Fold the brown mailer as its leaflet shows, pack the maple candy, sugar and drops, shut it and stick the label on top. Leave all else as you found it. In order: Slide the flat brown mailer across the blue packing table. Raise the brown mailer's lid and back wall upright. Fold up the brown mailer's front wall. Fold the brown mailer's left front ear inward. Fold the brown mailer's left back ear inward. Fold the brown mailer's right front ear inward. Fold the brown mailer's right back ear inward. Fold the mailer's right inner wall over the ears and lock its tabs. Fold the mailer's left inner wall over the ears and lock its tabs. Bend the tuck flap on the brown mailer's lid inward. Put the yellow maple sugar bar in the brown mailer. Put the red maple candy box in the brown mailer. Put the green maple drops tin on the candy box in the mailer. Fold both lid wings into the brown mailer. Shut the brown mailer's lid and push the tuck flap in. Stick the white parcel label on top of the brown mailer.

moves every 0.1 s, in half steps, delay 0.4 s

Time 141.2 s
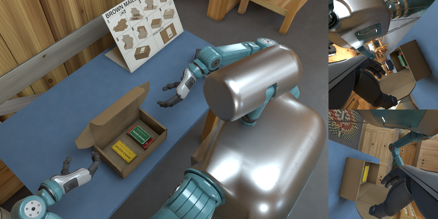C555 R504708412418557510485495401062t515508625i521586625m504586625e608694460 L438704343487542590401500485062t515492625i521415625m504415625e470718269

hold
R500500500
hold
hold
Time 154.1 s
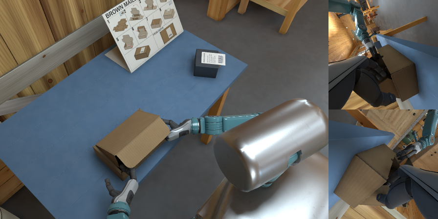C555 R497727392418506557443500418000t514539622i518551623m504553624e621725396 L463727337443541571423504436053t515487624i520420626m504420626e492730226

L496468503492534498500e447468524
L503464506496538503500e453474529
Ri498486493 L504466509499540502500
L504466509501540503500
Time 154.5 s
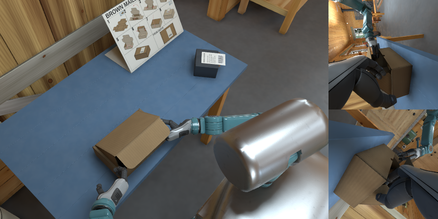C555 R497727392418506557443500418000t516539623i524551624m504553624e621725396 L458723333455563563422507438056t515489624i521418625m504418626e478724229

Ri500484492m500499500 L503466508500540504500
L504466509498538504500
L503468511499538502500
Rt504514495i499486493 L503468511499540502500
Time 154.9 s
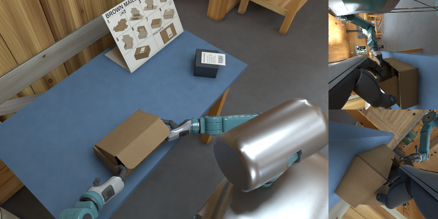C555 R497728392418506557443500418000t514539622i519552624m504553624e621725396 L459716334473566570408506460056t515489624i521418625m504418626e468718235

L506470514500540504500
Ri497488494 L514472521499538506500
Ri495490495 L523482533500536509500
L535492545501536512500
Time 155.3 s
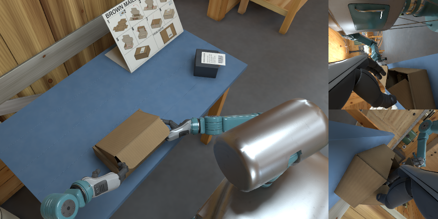C555 R497727392418506557443500418000t515539622i522551624m504553624e621725396 L461708336493566575401503488056t515489624i521418625m504418626e460713245

Rt502516494i497485493m500498499 L544500555502536513500
Rt503516494i498483492 L548504559502536513500e494478576
L544508557502532510500e495472565
Ri496486493 L538512552501526507500
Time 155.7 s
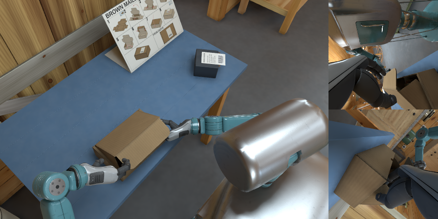C555 R497727392418506557443500418000t516539623i522551624m504553624e621725396 L464703340511566574401499516056t515489624i521418625m504418626e455709258

L525518538500512500500
L508522520497498494500
L495524504495490488500
L493522501495488488500
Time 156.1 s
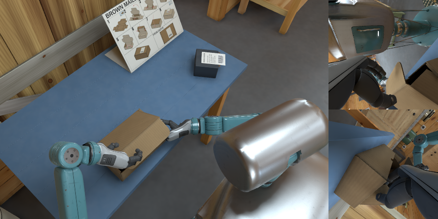C555 R497727392418506557443500418000t515539623i523551624m504553624e621725396 L474703352525567570409490541056t515489624i521418625m504418626e453704274

L494516499496490491500
L496508500498494495500
Rt503516494i496485493m500498500
hold
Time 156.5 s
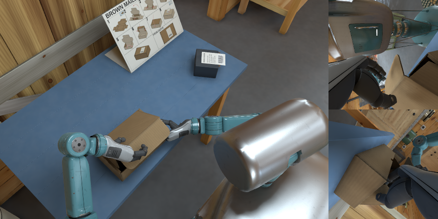C555 R497727392418506557443500418000t516539623i524551624m504553624e621725396 L477708357529567568410494544056t515489624i521418625m504418626e455705279

Ri498483491
Rt506513496i503484493m500499500
Rt503507498i502491496
R501500503t500501500i499500500m500501500
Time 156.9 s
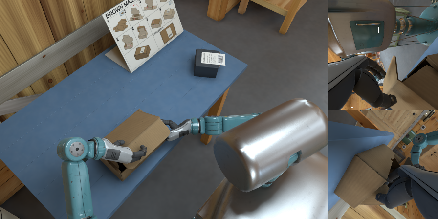C555 R497728392418506557443500418000t515539623i522551624m504553625e621725396 L476710357529567569408499540056t515489624i521418625m504418626e456707277

R503502504t500499500i499501500
R506500501i499502500m500502500
R517500493497500496500t500498500m500502500
R534498479493500492500t500497500i499503500m500503500
R546496477487500486500t501490501i500511500m500510500
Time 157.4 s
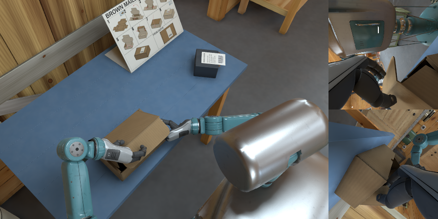C555 R497728392418506557443500418000t513538623i517553625m503554625e621725396 L476710357529567569408499540056t515489624i521418625m504418626e456707277

R551494484481500481500t502485501i502519500m500514500
R547492500476500476500t502481501i503525499m500516500
R542490515476500474500t501480500i503525498m501517499
R534488522474500473500i503513500m501516499
